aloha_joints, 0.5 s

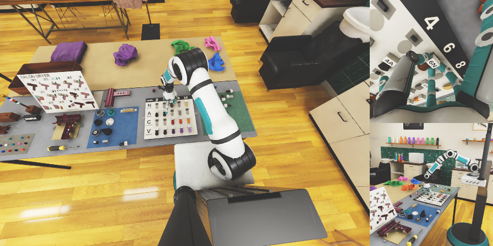R joints -23 58 85 0 37 116, 608 236 835, 0 0 -100, -5 -100 0, 22, tips 0 -18 148, 111 -36 130, 11 18 146, -10 16 146, -111 -36 130. Torso joints 763. Base. Camera 4 183 1687, 42 -4 -90, -10 -100 0
[-0.404, 1.005, 1.487, 0.006, 0.649, 2.018, 0.14, 0.000, -0.018, 0.148, 0.111, -0.036, 0.130, 0.011, 0.018, 0.146, -0.010, 0.016, 0.146, -0.111, -0.036, 0.130, 0.763, 0.000, 0.000, 0.000]

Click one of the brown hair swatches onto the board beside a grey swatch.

[-0.404, 1.005, 1.487, 0.007, 0.649, 2.018, 0.05, 0.000, 0.005, 0.137, 0.112, -0.037, 0.129, 0.003, 0.001, 0.136, -0.001, 0.001, 0.136, -0.111, -0.036, 0.130, 0.763, 0.000, 0.000, 0.000]
